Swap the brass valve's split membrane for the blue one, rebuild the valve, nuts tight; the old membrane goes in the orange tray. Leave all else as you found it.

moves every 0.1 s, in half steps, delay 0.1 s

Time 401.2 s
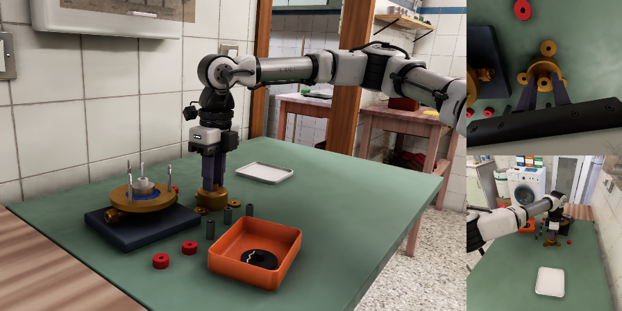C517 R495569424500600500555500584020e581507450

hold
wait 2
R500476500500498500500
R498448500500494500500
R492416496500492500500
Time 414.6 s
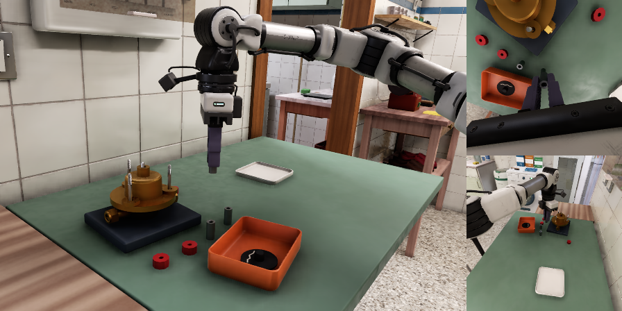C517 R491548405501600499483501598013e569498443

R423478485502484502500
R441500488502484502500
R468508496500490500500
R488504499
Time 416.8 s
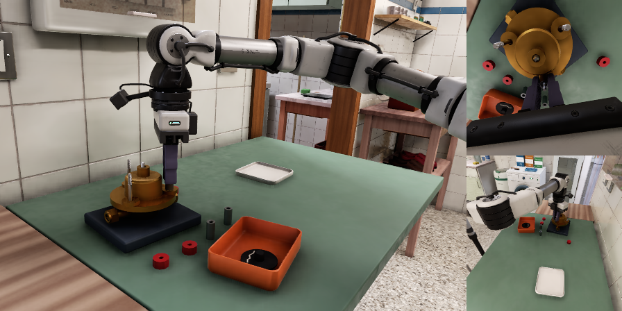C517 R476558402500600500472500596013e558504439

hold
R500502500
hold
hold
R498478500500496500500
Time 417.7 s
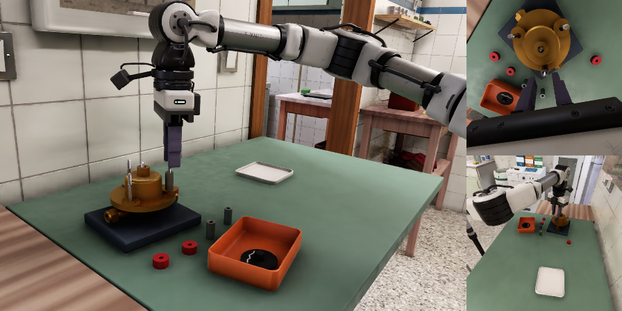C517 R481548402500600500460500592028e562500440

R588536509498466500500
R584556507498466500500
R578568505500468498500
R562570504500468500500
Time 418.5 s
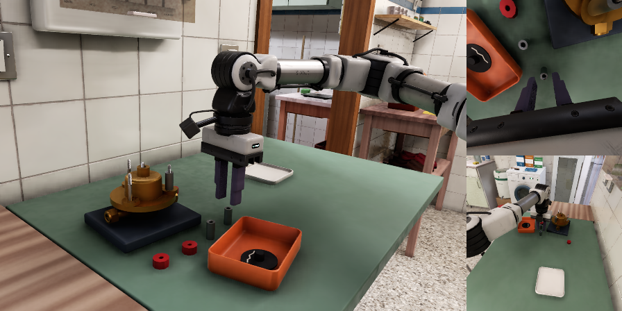C517 R503568404499600500427499569028e581511450

hold
hold
R500516500
R500532502
R502538500
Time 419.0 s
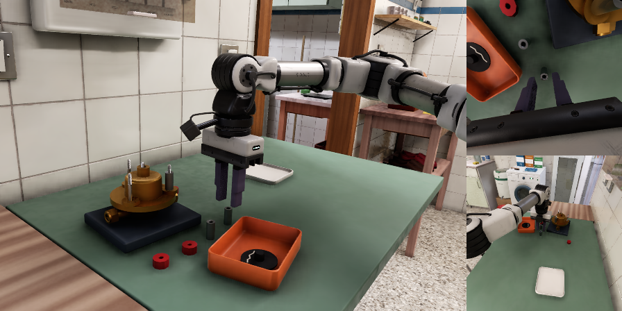C517 R503570404500600500428500569028e581513450

R500528500500500500472
R500518500
R500510500
hold
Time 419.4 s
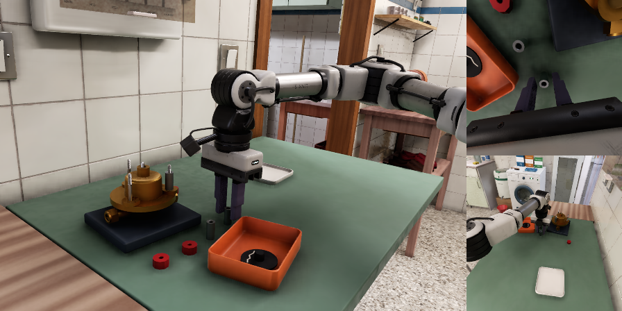C517 R503575404500600500428500569021e580515451

hold
hold
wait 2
R500476500500494500500
R494448498500486500500
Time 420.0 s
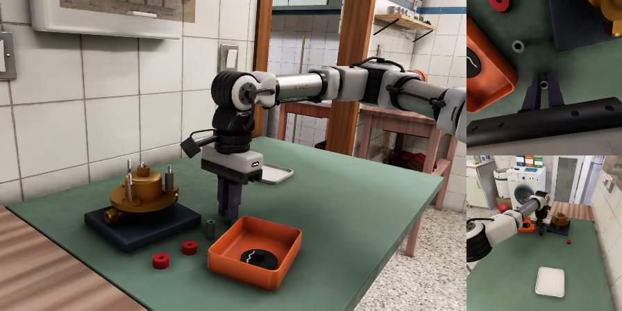C517 R503574404500600500427500568013e581514451

R473424490500480500500
R447418479500476500500
R426422472500474500500
R416428467500472500500
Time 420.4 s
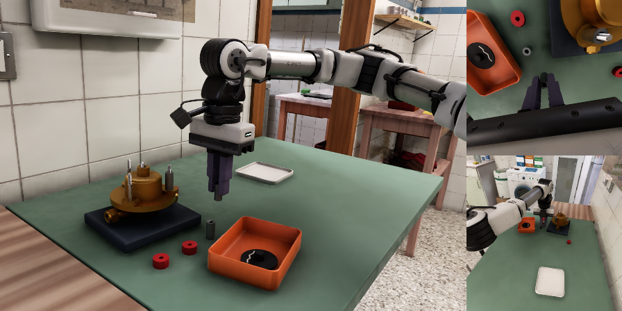C517 R494558401500600500417500556013e572507446

R410436463500472500500
R406442462500474500500
R402450460500474502500
R402458462502474502500
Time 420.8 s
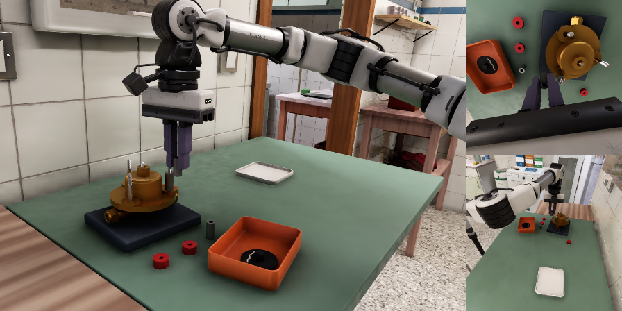C517 R476546393501600499408501539013e554502435

R418480467502474502500
R437500474502476502500
R465510488500484502500
hold
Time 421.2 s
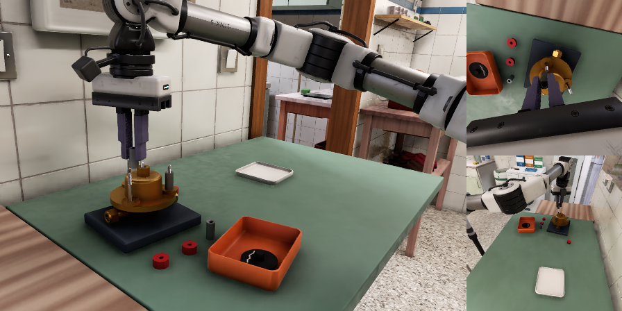C517 R463544387500600500403500524013e543502425

hold
R502500500500500500500
hold
R500502500
R500506500
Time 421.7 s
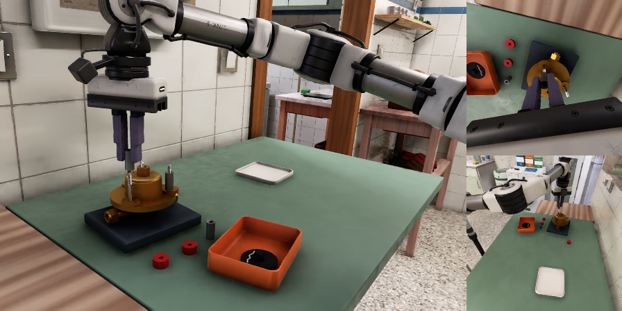C517 R463544387500600500403500523013e543502425

R500514500
R500524500
R500534500
R500542500
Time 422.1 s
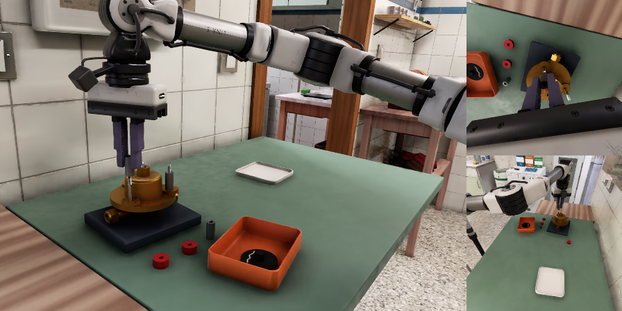C517 R462549387500600500403500523013e543504426

R502544500
R500538500
R500530500
R500522498
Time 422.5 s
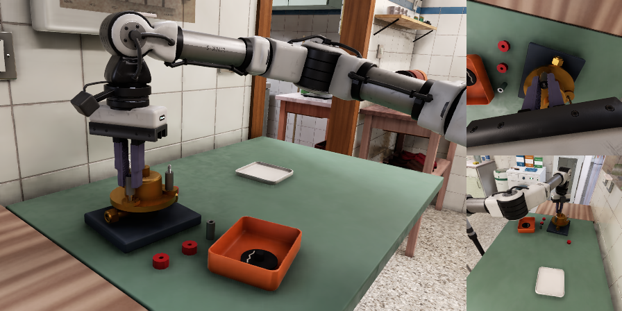C517 R462556388500600500403500523013e543508427

R500516498
hold
R500504500
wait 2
R500504500500500500515
hold
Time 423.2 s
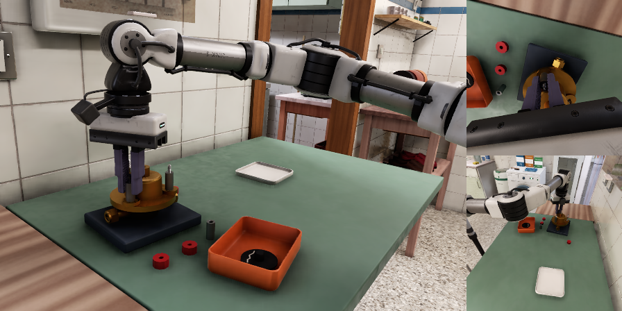C517 R462558387500600500403500523013e543508427

hold
hold
hold
hold
R500478500500496500500
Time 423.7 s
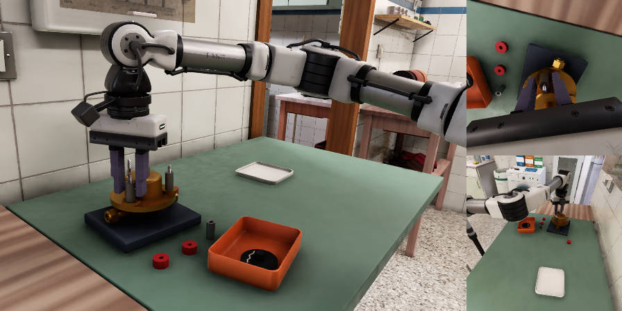C517 R462559387500600500403500523028e543509427

R500440500500488500500
R522428501500480500500
R560456504500472500500
R592502507500470500500
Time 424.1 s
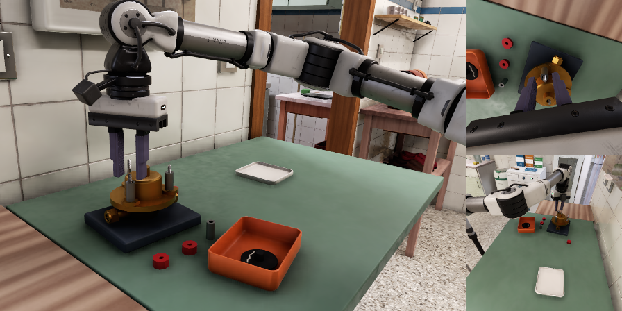C517 R465548387500600500401500514028e546504429

R604534508500468500500
R602556506500468498500e571536560
R598570506498466498500e567550554
R582572505498466498500e556546541
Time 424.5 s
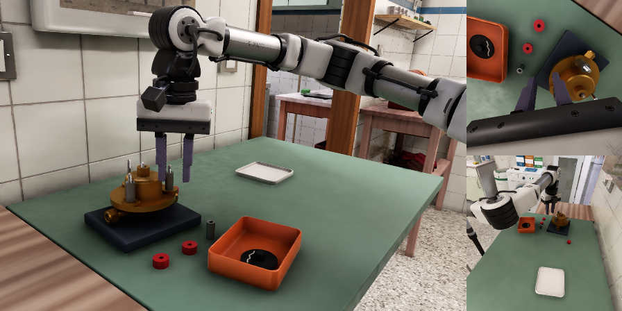C517 R485556389500600500400500492028e560510441

R560568504500468500500
R534550500500474500500
R516526499
hold
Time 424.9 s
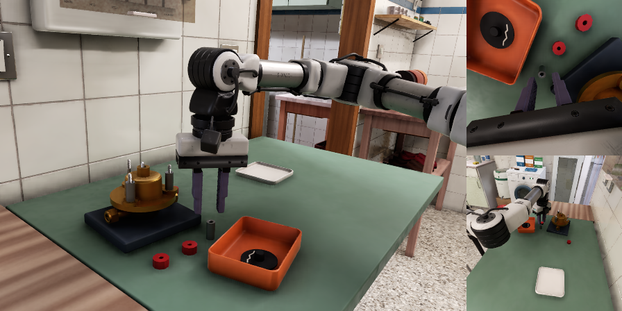C517 R496568389500600500404500472028e567515445

hold
hold
R498516502
R498532502
R500536500
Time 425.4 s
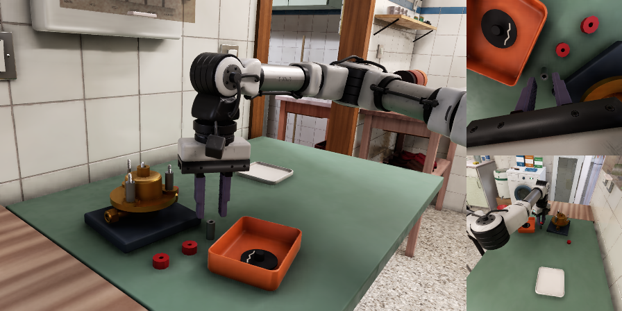C517 R496570390500600500404500472028e567517445

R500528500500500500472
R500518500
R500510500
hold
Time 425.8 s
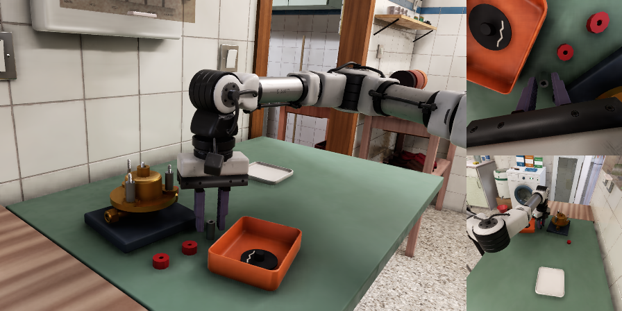C517 R496575390500600500404500472015e567519445

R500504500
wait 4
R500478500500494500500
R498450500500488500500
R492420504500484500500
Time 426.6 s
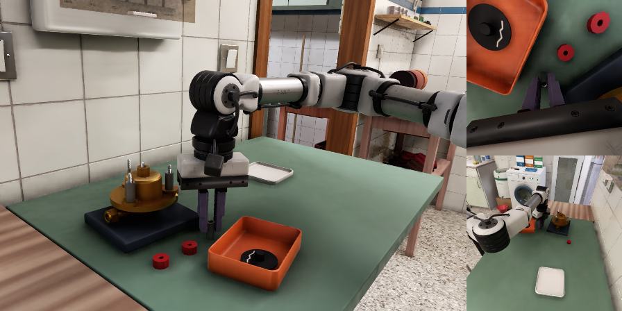C517 R496572390500600500405500469014e567516445

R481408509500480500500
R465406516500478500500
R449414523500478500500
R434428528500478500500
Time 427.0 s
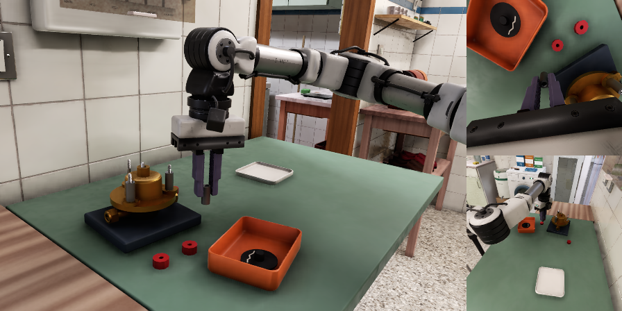C517 R491554392500600500410500456014e563508443

R424440534502476500500
R416454537502476500500e454458459
R409464541502478502500e451462455
R405478543502478502500e447482453
